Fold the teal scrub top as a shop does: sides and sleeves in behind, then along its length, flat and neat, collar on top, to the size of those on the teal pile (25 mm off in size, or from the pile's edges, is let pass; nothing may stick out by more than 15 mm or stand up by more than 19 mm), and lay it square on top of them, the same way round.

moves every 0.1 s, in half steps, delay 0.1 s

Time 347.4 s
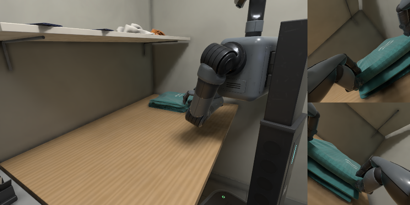C518 R581596582452583528429444543002t514538623i524555625m506559626r487550622e695553514 L554596538452583529571556457002t517463623i524444625m506445625r487449622e547581437

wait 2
Lt505462480
Rt507527487i499485492m500490494r500504500 Lt503472487i499517492m500506496r500497500
Rt504502498i501505499m500506498r498518501 Lt501498497i500496498m500490499r499484500
Rt503481501i502517500m500513499r497528501 Lt500518501i502483500m500480500r498475499
Rt503475501i502521500m500518499r498521499 Lt500524501i502479500m500483500r498478499
Rt501474501i502521500m500517500r499509498 Lt500526501i502479500m500484500r499488499
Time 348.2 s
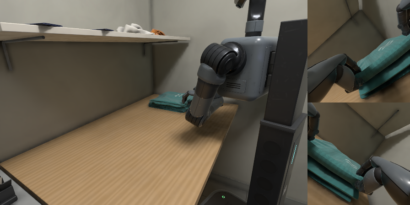C518 R581596582452583528429444543011t516536622i525561625m506564625r486566623e695553514 L554596538452583529571556457012t517465622i525438624m506436624r486435622e547581437

Rt500489500i501510500m500509500r500504498 Lt500511500i501491500m500493500r499495499
Rt500498500i500502500 Lt500502500i500498500
Rm500499500 Li500502500
Lr500499500
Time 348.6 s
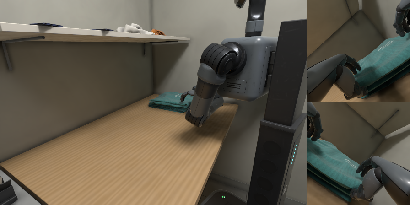C518 R581596582452583528429444543049t517514623i526579625m506579625r485578621e695553514 L554596538452583529571556457049t517486624i527420625m506421625r485422621e547581437

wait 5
R503500497 L503500497
R507500494 L507500494
R510498489 L511498493
R512498489 L514498490
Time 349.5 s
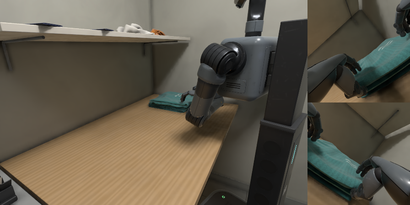C518 R582596581452583528429444543047t517515624i526578625m506578625r485578621e696553513 L555596537452583529571556457048t517485624i526421625m506421625r485421621e547581437

R515498486 L517498487
R516496483 L519498487e497498503
R518498483 L519498487e492496508
R518498483 L519498485e496496507
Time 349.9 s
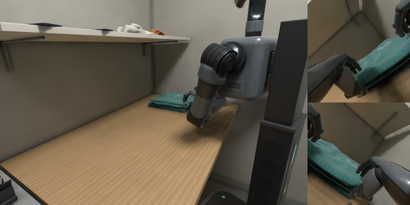C518 R585595578452583528429444543047t517515624i526578625m506578625r485578621e698552509 L558596535452583529571556457048t517485624i526421625m506421625r485421621e548581436

R518498483 L519498487e502498501
R517498485 L517496487e504500501
R513498488 L516498490e503500503
R508500490 L511500493e498498507
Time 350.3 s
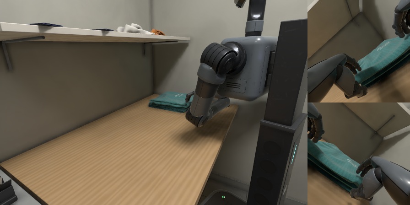C518 R589595575452583528429444543047t517515624i526578625m506578625r485578621e701552504 L562595532452583529571556457048t517485624i526421625m506421625r485421621e547581437

R503500495 L505500497e497498505
Le499498502
hold
hold
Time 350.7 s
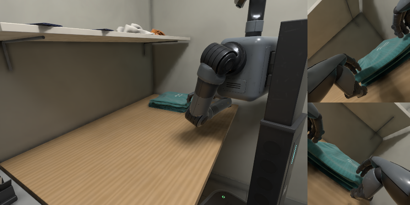C518 R590595574452583528429444543047t517515624i526578625m506578625r485578621e702552502 L564595531452583529571556457048t517485624i526421625m506421625r485421621e547581438

R493496504 L491496504
R486492510 L484490508
R481492513 L479492514
R478498512 L479498514
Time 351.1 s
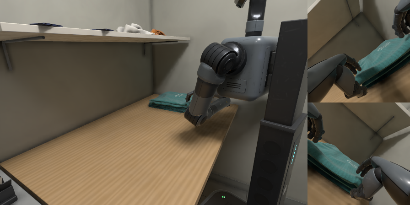C518 R588594575452583528429444543047t517515624i526578625m506578625r485578621e701551505 L562594532452583529571556457048t517485624i526421625m506421625r485421621e546580438

R480506511 L482506511
R486514508 L486514508
R493520504 L491522504
R496524501 L496526501
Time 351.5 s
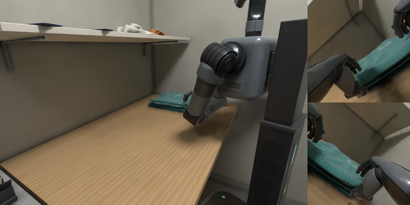C518 R584596577452583528429444543047t517515624i526578625m506578625r485578621e698552509 L558596534452583529571556457048t517485624i526421625m506421625r485421621e545580438

R500524500 L500524500
R500524500 L500522500
R500518500 L502518499
R500514500 L499514498
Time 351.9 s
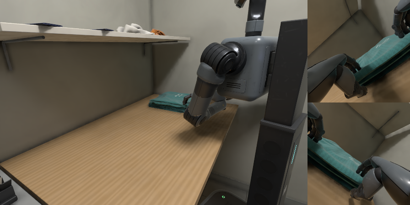C518 R584601577452583528429444543047t517515624i526578625m506578625r485578621e696557506 L558601535452583529571556457048t517485624i526421625m506421625r485421621e545580437

L499508498
hold
R500496500 L500496500
R500488500 L500488500
